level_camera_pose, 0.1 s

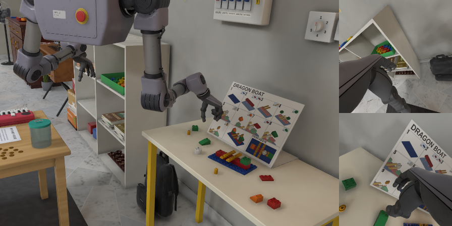R 226 532 1401, 0 100 -1, 90 0 43, 52, tips 15 14 124, 24 80 125, 5 80 125, -11 40 66, -27 38 59. L -445 428 1689, 0 100 0, -39 0 -92, 96, tips 15 12 123, 26 -105 124, 5 -106 125, -16 -106 122, -40 -102 103. Base. Camera 647, 2 34 94, 100 -5 0
R556633600500600499590500543052t500500500i500500500m500500500r500500500l500500500 L389607672500600500461500408096t500500500i500500500m500500500r500500500l500500500 B500500500

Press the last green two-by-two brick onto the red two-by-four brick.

R553635608500600500574499567052r500501500
